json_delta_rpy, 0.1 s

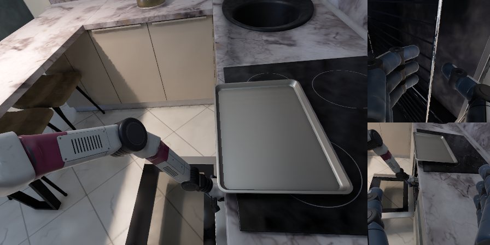R 511 -45 1081, 20 93 -32, 96 -12 26, 126, tips 0 -75 145, 23 74 147, 0 74 147, -23 74 147. L 606 511 438, 74 0 -67, -67 0 -74, 31, tips 0 27 145, 23 -22 147, 0 -22 147, -23 -22 147. Camera 538 130 1297, -15 69 -71, 99 8 -14

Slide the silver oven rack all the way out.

{"right": {"position": {"x": 0.0, "y": -0.1, "z": 0.0}}, "left": {"position": {"x": 5.2, "y": 0.0, "z": -4.3}, "grip": 0.18, "thumb": {"thumb_x": 0.0, "thumb_y": -1.2, "thumb_z": 0.0}, "index": {"index_x": 0.0, "index_y": 1.3, "index_z": 0.0}, "middle": {"middle_x": 0.0, "middle_y": 1.3, "middle_z": 0.0}, "ring": {"ring_x": 0.0, "ring_y": 1.3, "ring_z": 0.0}}}
